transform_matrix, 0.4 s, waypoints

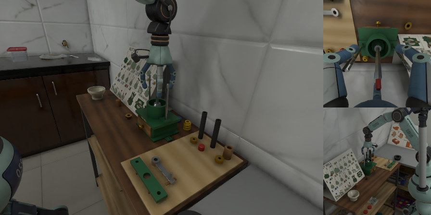R 511 -6 183, 0 0 -100, 49 87 0, 94, tips 0 -55 147, 47 27 147, -47 28 147. Base. Camera 196 -485 394, 51 73 -45, 83 -55 4
matrix: -0.871 0.491 -0.001 0.511 0.491 0.871 0.005 -0.006 0.003 0.004 -1.000 0.183; gripper: 0.094; thumb: 0.000 -0.055 0.147; index: 0.047 0.027 0.147; middle: -0.047 0.028 0.147
base: 0.000 0.000 0.000

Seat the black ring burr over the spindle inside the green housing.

matrix: -0.870 0.492 0.000 0.488 0.492 0.870 0.005 -0.061 0.002 0.004 -1.000 0.236; gripper: 0.097; thumb: 0.000 -0.057 0.147; index: 0.049 0.029 0.147; middle: -0.049 0.029 0.147
